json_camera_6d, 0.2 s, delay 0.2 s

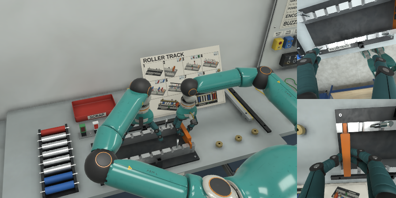R 157 140 1324, -1 79 61, -95 18 -26, 12, tips 0 -15 144, 12 14 146, -12 14 146. L -28 149 1150, -1 78 62, 100 -2 4, 126, tips 0 75 145, 12 -74 147, -12 -74 147. Base. Camera 1003, 0 -78 -62
{"right": {"position": [0.157, 0.140, 1.324], "rotation": [0.317, 0.586, -0.746, -0.948, 0.184, -0.258], "gripper": 0.012, "thumb": [0.000, -0.015, 0.144], "index": [0.012, 0.014, 0.146], "middle": [-0.012, 0.014, 0.146]}, "left": {"position": [-0.028, 0.149, 1.150], "rotation": [-0.039, -0.622, 0.782, 0.999, -0.016, 0.037], "gripper": 0.126, "thumb": [0.000, 0.075, 0.145], "index": [0.012, -0.074, 0.147], "middle": [-0.012, -0.074, 0.147]}, "base": [0.000, 0.000, 0.000]}

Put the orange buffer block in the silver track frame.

{"right": {"position": [0.157, 0.141, 1.325], "rotation": [0.317, 0.586, -0.746, -0.948, 0.185, -0.257], "gripper": 0.009, "thumb": [0.000, -0.015, 0.144], "index": [0.012, 0.014, 0.146], "middle": [-0.012, 0.014, 0.146]}, "left": {"position": [-0.028, 0.149, 1.150], "rotation": [-0.039, -0.622, 0.782, 0.999, -0.016, 0.037], "gripper": 0.126, "thumb": [0.000, 0.075, 0.145], "index": [0.012, -0.074, 0.147], "middle": [-0.012, -0.074, 0.147]}, "base": [0.000, 0.000, 0.000]}
